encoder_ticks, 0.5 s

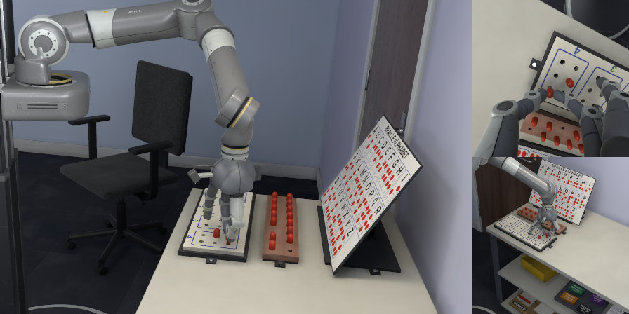R joints -2 75 -65 98 57 75 157, 480 -376 880, 0 0 -100, -3 100 0, 9, tips 0 -18 175, 30 94 176, 0 15 177, -30 98 176. Torso joints 859. Camera 199 -1419 1426, 25 91 -32, 97 -24 7
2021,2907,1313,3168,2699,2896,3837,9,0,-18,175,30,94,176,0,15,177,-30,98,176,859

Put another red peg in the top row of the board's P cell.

2025,2918,1321,3163,2714,2888,3837,0,0,-9,172,30,94,176,0,-1,171,-30,97,176,859
